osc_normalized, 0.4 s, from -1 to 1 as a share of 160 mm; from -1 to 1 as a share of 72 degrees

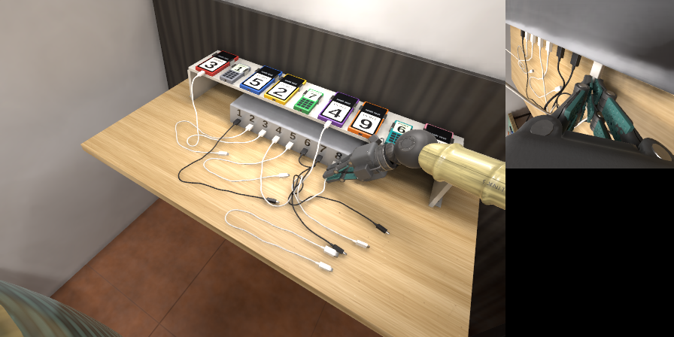R 723 -342 836, 24 60 -76, -27 -71 -65, 4. Camera 145 -172 1427, 68 7 -73, 16 -98 6

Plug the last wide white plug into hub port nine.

[-0.015, -0.007, 0.014, 0.000, 0.000, 0.000, 0.65]
